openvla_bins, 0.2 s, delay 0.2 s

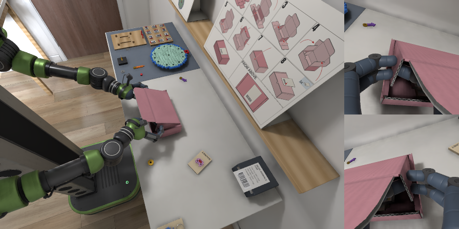R -48 43 712, 80 -11 58, 34 89 -31, 0, tips 0 0 125, 12 15 130, -12 19 129. L -108 -99 798, 87 5 49, 32 70 -64, 0, tips 0 0 126, 12 -14 130, -12 -19 129. Base. Camera 723, 3 -53 -85

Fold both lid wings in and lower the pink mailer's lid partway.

128 128 128 128 128 128 0 128 127 129 128 130 129 128 130 129 128 128 128 128 128 128 0 128 130 130 128 125 129 128 127 128 128 128 128
